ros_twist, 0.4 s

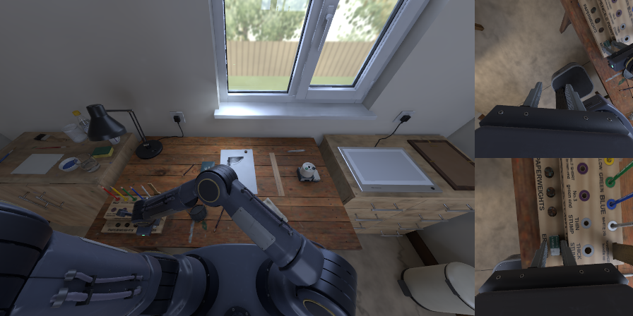R 276 395 42, 10 34 -93, 99 -1 10, 27. L 30 471 283, 0 0 -100, 76 -64 0, 47. Base. Head 0 50. Camera 48 3 781, 64 0 -77, 0 -100 0

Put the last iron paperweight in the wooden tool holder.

right_twist: {linear: {x: 0.075, y: -0.103, z: 0.105}, angular: {x: -0.04, y: 0.00, z: -0.32}}
right_gripper: {position: 0.027}
left_twist: {linear: {x: 0.000, y: 0.000, z: 0.000}, angular: {x: 0.00, y: 0.00, z: 0.00}}
left_gripper: {position: 0.047}
cmd_vel: {linear: {x: 0.000, y: 0.000}, angular: {z: 0.000}}
head: {pan: 0.00, tilt: 0.00}
